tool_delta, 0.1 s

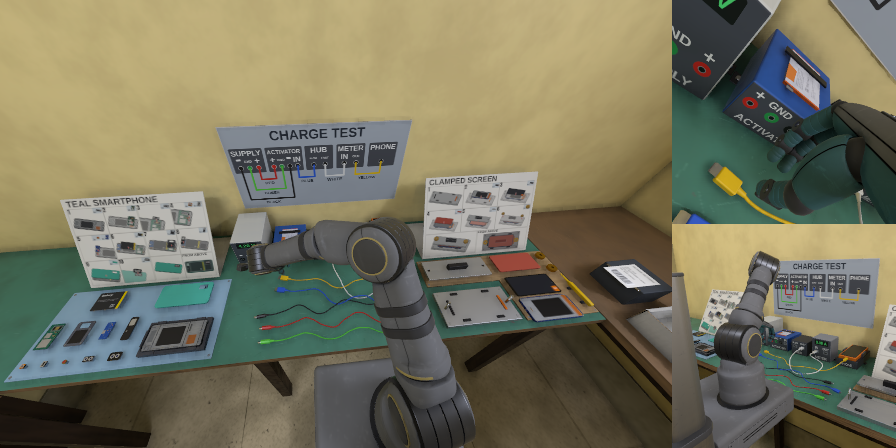R -170 621 432, 0 100 0, 17 0 99, 17, tips 13 25 104, 20 54 105, 6 54 105. Base. Head -6 44. Camera 690, 0 70 72, 100 0 0

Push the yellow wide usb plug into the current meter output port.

R503500517500500500508t499496500i500504500m500504500
